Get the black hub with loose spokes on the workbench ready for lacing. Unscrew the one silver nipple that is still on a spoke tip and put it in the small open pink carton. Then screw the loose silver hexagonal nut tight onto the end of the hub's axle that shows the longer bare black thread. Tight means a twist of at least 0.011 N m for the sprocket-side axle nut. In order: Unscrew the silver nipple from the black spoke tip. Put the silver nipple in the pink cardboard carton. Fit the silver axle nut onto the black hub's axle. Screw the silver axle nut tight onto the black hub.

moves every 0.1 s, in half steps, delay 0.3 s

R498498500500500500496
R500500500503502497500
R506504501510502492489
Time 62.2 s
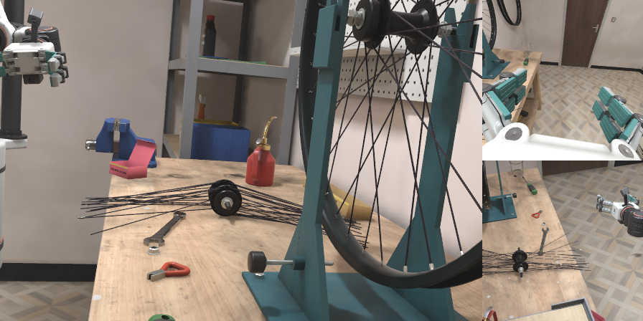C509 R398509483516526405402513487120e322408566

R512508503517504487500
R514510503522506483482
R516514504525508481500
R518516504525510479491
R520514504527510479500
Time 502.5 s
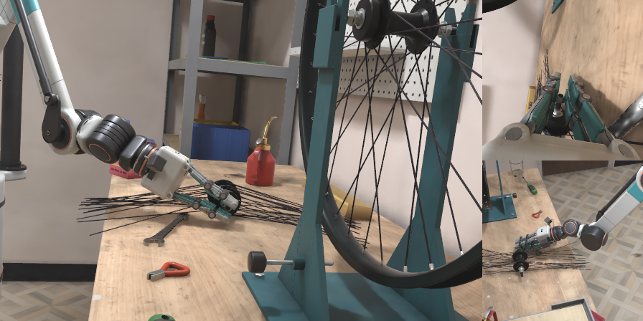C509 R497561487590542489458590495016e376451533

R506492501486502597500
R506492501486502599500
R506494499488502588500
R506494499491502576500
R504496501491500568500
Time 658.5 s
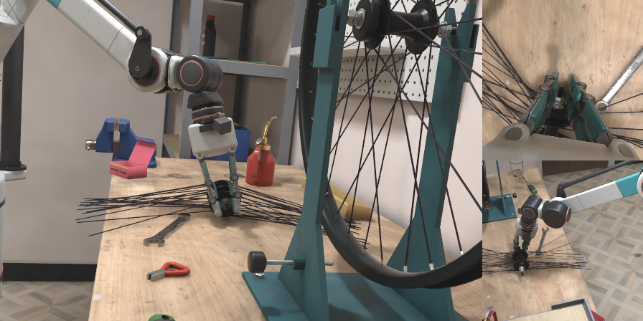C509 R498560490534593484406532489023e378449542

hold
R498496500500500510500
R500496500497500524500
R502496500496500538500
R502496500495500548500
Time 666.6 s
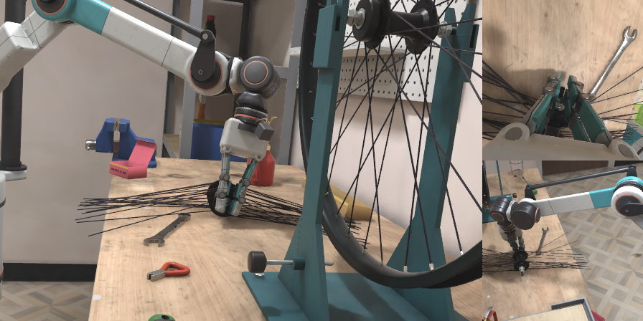C509 R499560490485596477402482488014e398466541

hold
hold
R496496499502500480500
R494494499505500452500
R488492499508500428500
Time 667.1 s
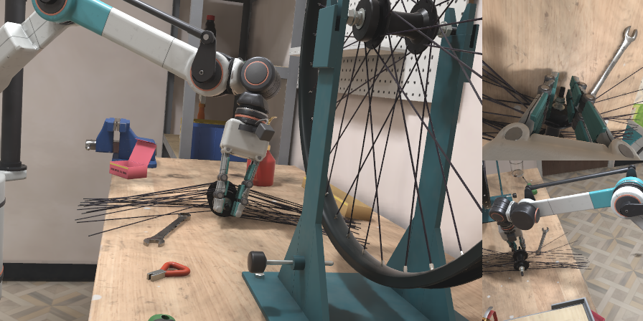C509 R499560490484596477402481488023e398466541

R487496501511500416500
R490498500512500412500
R492500498511500414500
R490498498510500430500
R492496498507500452477
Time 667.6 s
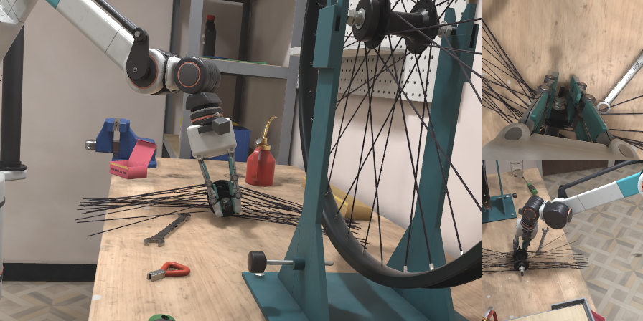C509 R498560491539591484408537489023e379450542

R496498499504500474500
hold
hold
hold
R496494501499500506500
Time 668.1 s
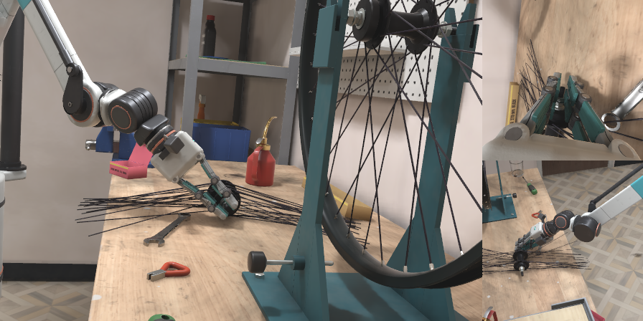C509 R497561490576564488435576492014e372446539

R498494500498500518500
R500494500497500532500
R500494500494500544500
R502494500494500554500
R504494501493500560500
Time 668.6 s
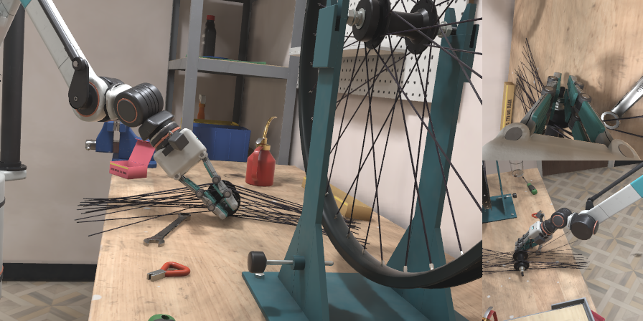C509 R497561490572569488430571492014e372446540

R504494501492500564500
R504496501492502564500
R504496501493502558500
R502496500493500548500
R502496500496500536500
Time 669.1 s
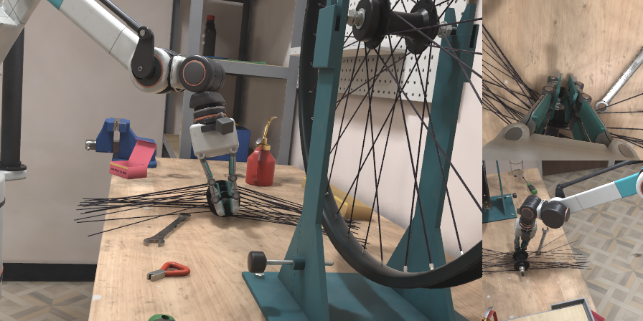C509 R498560490527595483404526488014e380451542

R500498500497502524500
R500498500499500512500
R498498502501500504500
hold
R498496500500500500500
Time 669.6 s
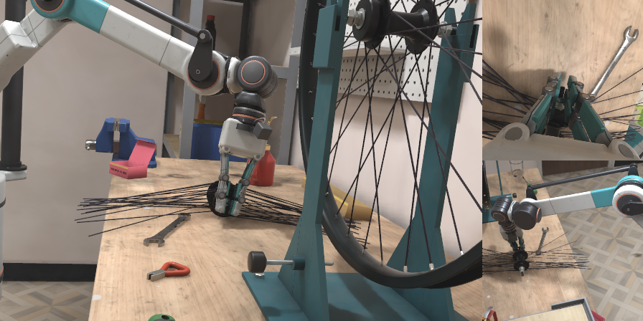C509 R499560490487596477402484488014e397465541

R498496500500500500510
R498496500500500500509
hold
hold
hold
R496496499502500480500
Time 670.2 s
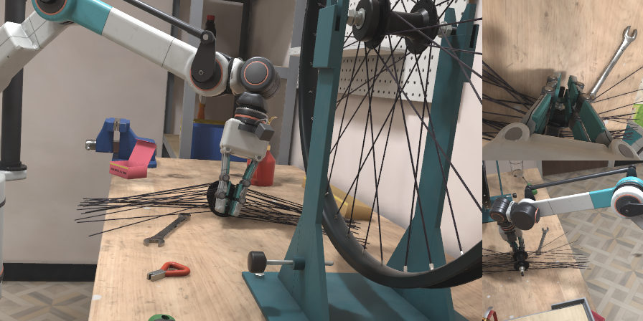C509 R499560491485596477402481488021e398466541

R494494499505500452500
R488492497510500428500
R488494499511500416500
R490498500512500412500
R492500500511498414500
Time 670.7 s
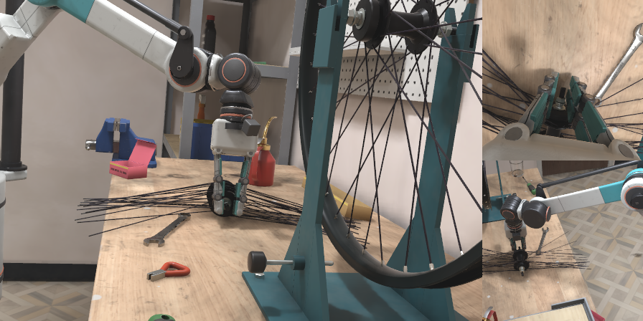C509 R499560490508598480401506488023e390459542

R492498498508500430500
R492496498506502454477
R494498499504500474500
hold
hold
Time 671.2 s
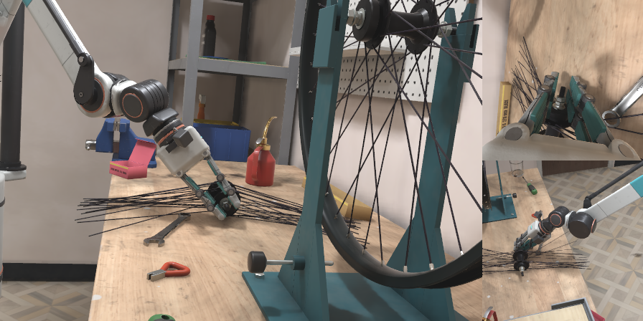C509 R497561490571569487430571491023e372446541

hold
R498494500499500506500
R498494500498500518500
R500494500497500532500
R502494502496500544500
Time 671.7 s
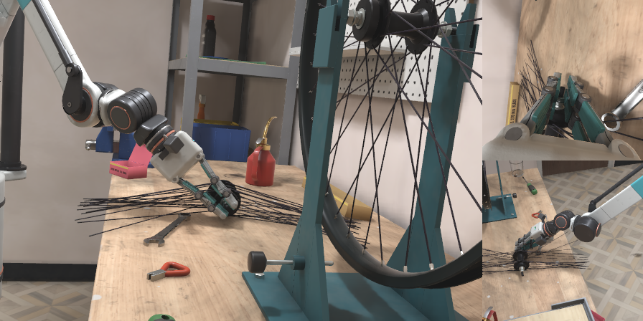C509 R497561490576564488435575492014e372446539

R502494502494500554500
R504494501493500560500
R504494501492500564500
R504496501492500564500
R504496501493502558500
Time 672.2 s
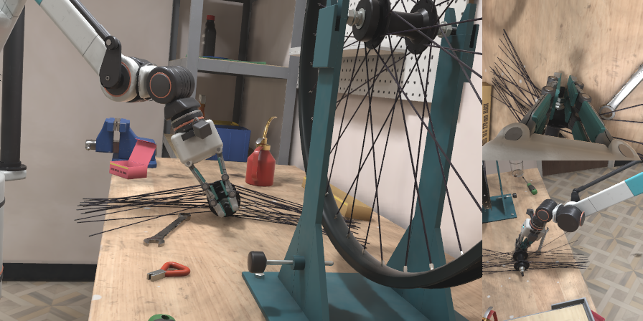C509 R497560490545588485411543489014e374446542

R502496500493502548500
R502496500496500536500
R500498500497500524500
R498498500499500514500
hold
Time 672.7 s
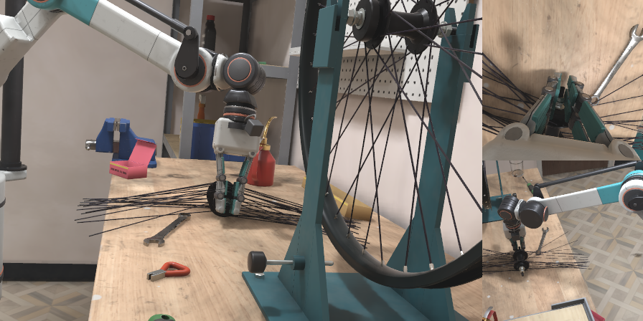C509 R499560491493597478401491488014e392460542

hold
R498496500500500500510
R498496500500500500509
hold
hold
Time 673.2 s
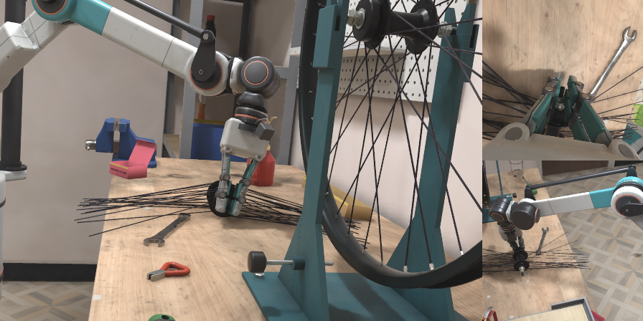C509 R499560490485596477402481488014e398466541

R498498500
R496498499502500480500
R494496501505502450500
R488492499510502428500
R488494499511500416500
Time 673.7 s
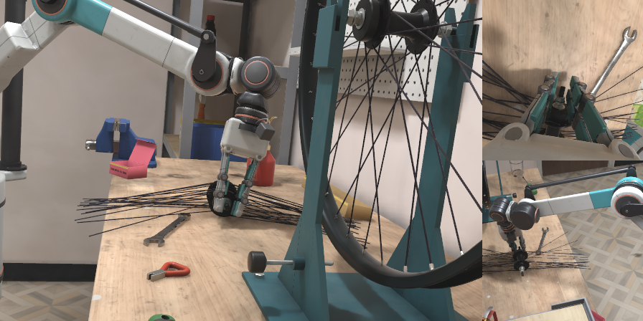C509 R500560491487596477402483488023e398466541

R490498500512500412500
R490500500511500414500
R490498498508500430500
R492496498505500452477
R496498499504500474500
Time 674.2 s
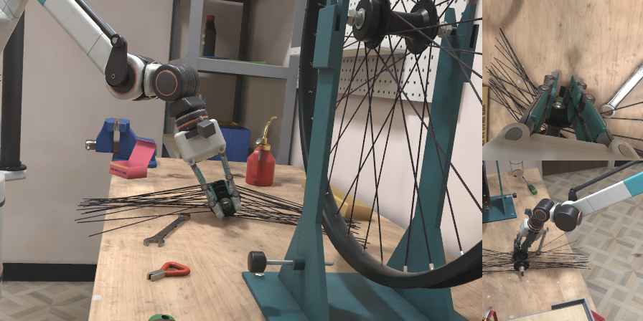C509 R498560491553583486415552490023e375447542

R498498500502500490500
hold
hold
R498496502498500508500
R498494502498500518500
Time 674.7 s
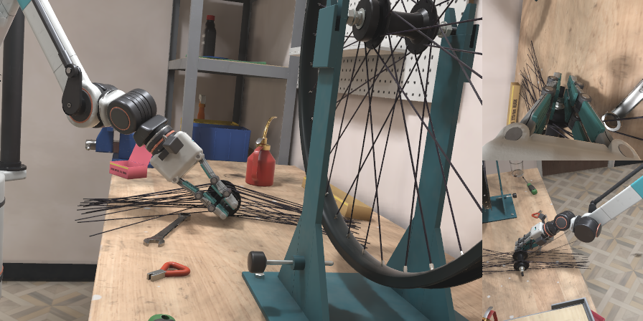C509 R497561490577563488436576492014e372446539

R500494502497500532500
R500494500496500544500
R502494500494500554500
R504494501493500560500
R504494501492500564500
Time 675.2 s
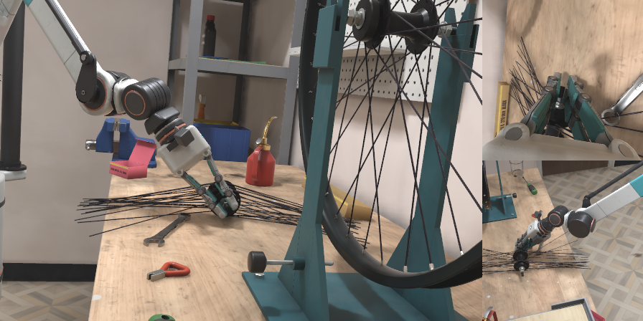C509 R497561491563576486423563491014e371445541

R504494501492500564500
R504496501493502558500
R502496500495502548500
R500496500496502536500
R500498500497500524500
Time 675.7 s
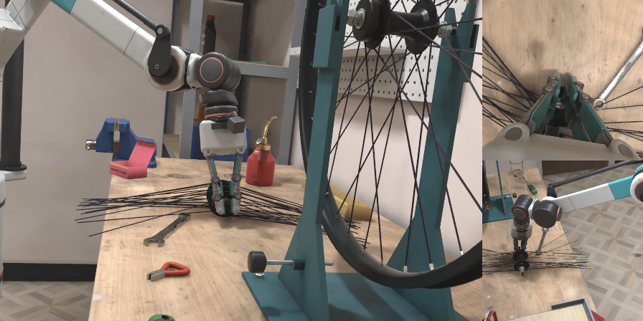C509 R498560491516597481402514488014e384453542

R498498500499500514500
hold
hold
R496498499500500500534
hold
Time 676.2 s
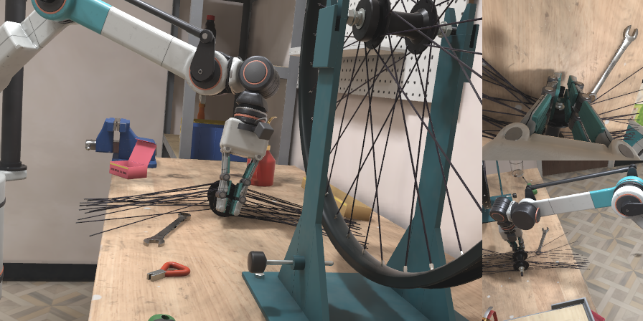C509 R499560491485596477402482489014e397466541

hold
hold
hold
R498496500
R500492500
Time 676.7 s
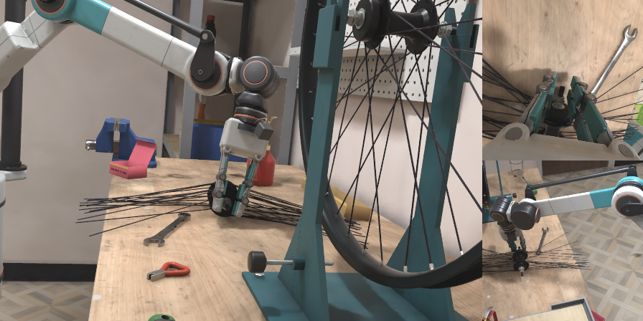C509 R499560491485596477402482489027e397466541

R501474504
R502454511
R496436516
R489426520
R474426523
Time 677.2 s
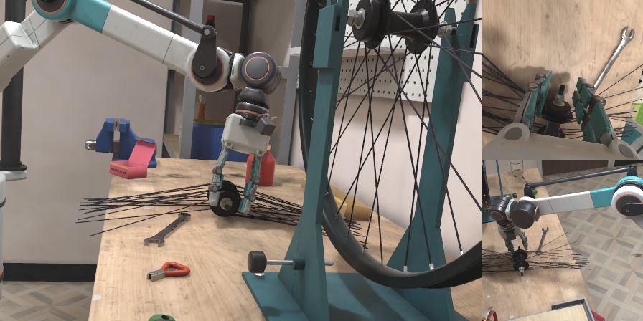C509 R500557491485596477402482489048e397466541

R464430523
R465438519
R472450516
R478462514
R484472509
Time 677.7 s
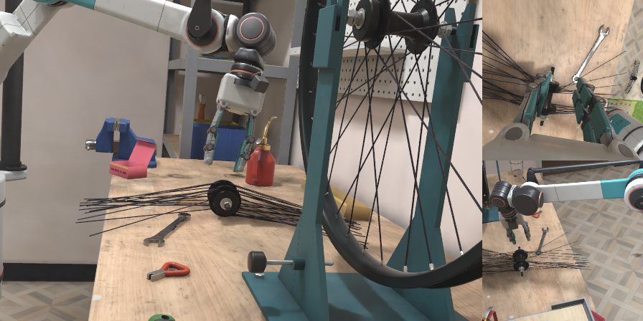C509 R495539497485596477402482489048e390457546

R489484504
hold
hold
hold
hold
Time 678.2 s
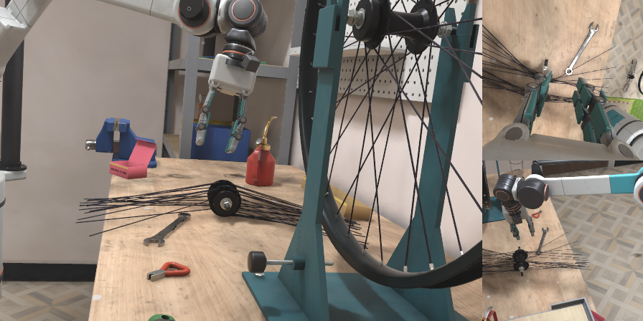C509 R490530500485596477402482489048e384452548

hold
hold
hold
hold
hold
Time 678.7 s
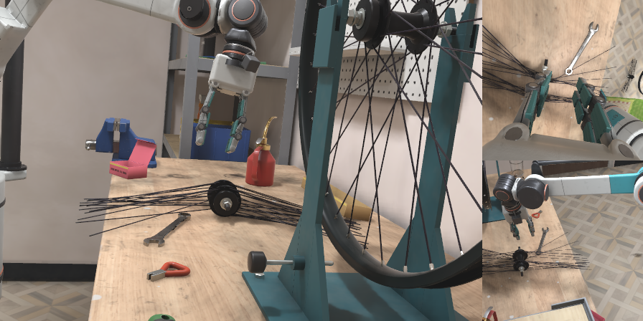C509 R490531500485596477402482489048e384452548

hold
hold
hold
hold
hold
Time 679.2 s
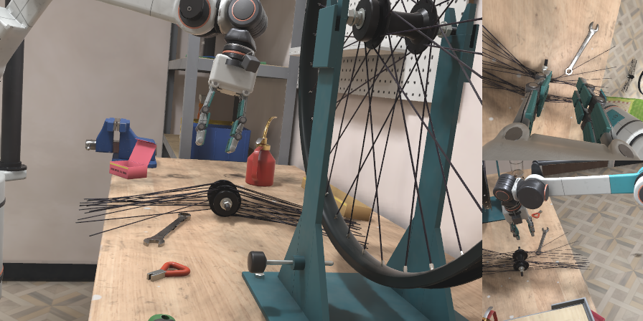C509 R490531500485596477402482489048e384452548

done
